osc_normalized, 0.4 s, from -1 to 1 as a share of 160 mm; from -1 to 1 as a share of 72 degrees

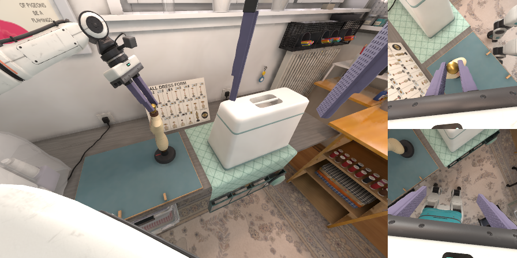R 370 -36 516, 0 0 -100, 0 -100 0, 128. L 483 326 345, 8 -41 -91, -98 -20 0, 29. Base. Camera 146 28 632, 67 25 -70, 35 -94 0

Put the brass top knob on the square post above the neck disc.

[0.000, 0.000, 0.000, 0.000, 0.000, 0.000, -1.00, 0.000, 0.000, 0.000, 0.000, 0.000, 0.000, 0.31, 0.000, 0.000, 0.000]
